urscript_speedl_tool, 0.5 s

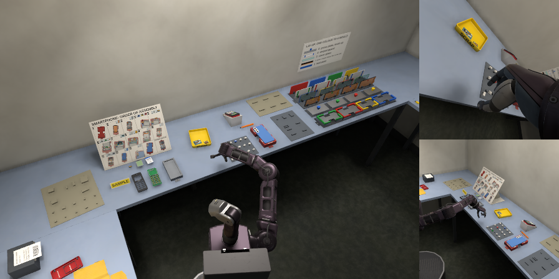R 106 1363 1189, 18 98 3, -8 -2 100, 24, tips 12 14 105, 13 66 105, 5 36 62, -9 34 55, -18 33 50. Base. Camera 2276, 1 72 70, 100 -1 0

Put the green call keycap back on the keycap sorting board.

speedl(in_tool([-0.109, 0.083, 0.043, -0.05, -0.65, -0.16]), a=5)
rq_move(207)
set_thumb([0.000, 0.000, -0.001])
set_index([0.000, -0.006, -0.001])
set_middle([0.000, 0.000, 0.000])
set_ring([0.000, 0.000, 0.000])
set_little([0.000, 0.000, 0.000])
set_base([0.000, 0.000, 0.000])
